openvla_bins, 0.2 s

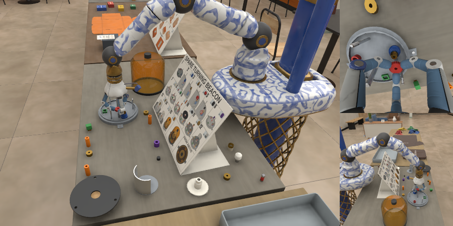R -223 -11 1115, -3 80 60, -51 50 -70, 23, tips 0 -20 132, 16 9 132, -17 9 132. Base. Camera 722, 4 -80 -60

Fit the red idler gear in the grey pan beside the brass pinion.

128 129 129 128 128 128 14 128 128 128 128 129 129 128 127 128 128 128 128
